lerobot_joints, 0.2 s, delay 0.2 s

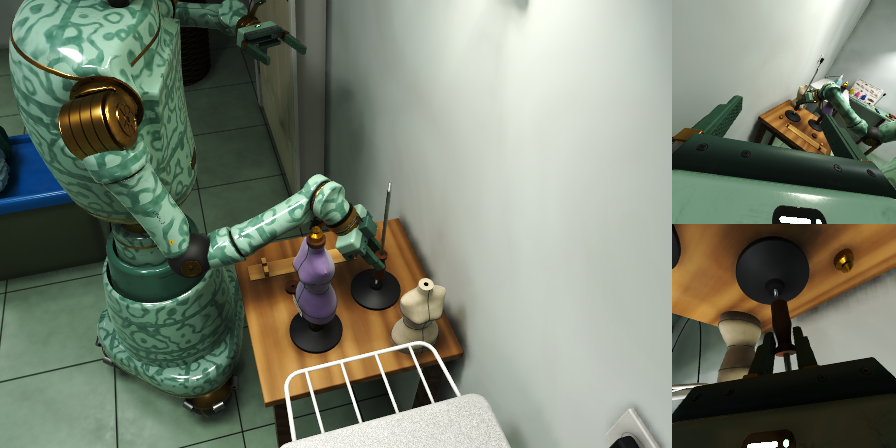R joints 24 10 -14 101 25 -96 56, 575 -242 111, 60 -13 -79, 21 98 0, 26. L joints -37 47 29 139 -66 35 -69, 363 253 313, 67 -74 -7, -72 -67 16, 110. Torso joints 314. Base. Camera 428 -1039 1093, 4 68 -74, 100 -3 3
{"right_j1.pos": 24.3, "right_j2.pos": 9.8, "right_j3.pos": -14.1, "right_j4.pos": 100.6, "right_j5.pos": 25.4, "right_j6.pos": -95.7, "right_j7.pos": 55.7, "right_grip.pos": 24, "left_j1.pos": -37.5, "left_j2.pos": 46.8, "left_j3.pos": 29.2, "left_j4.pos": 138.7, "left_j5.pos": -65.6, "left_j6.pos": 35.2, "left_j7.pos": -69.5, "left_grip.pos": 100, "t1.pos": 314.4, "forward.pos": 0.0, "left.pos": 0.0, "turn_left.pos": 0.0}

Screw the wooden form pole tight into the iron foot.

{"right_j1.pos": 22.9, "right_j2.pos": 10.7, "right_j3.pos": -14.6, "right_j4.pos": 99.9, "right_j5.pos": 24.1, "right_j6.pos": -92.2, "right_j7.pos": 55.5, "right_grip.pos": 0, "left_j1.pos": -37.5, "left_j2.pos": 46.8, "left_j3.pos": 29.2, "left_j4.pos": 138.7, "left_j5.pos": -65.6, "left_j6.pos": 35.2, "left_j7.pos": -69.5, "left_grip.pos": 100, "t1.pos": 314.4, "forward.pos": 0.0, "left.pos": 0.0, "turn_left.pos": 0.0}
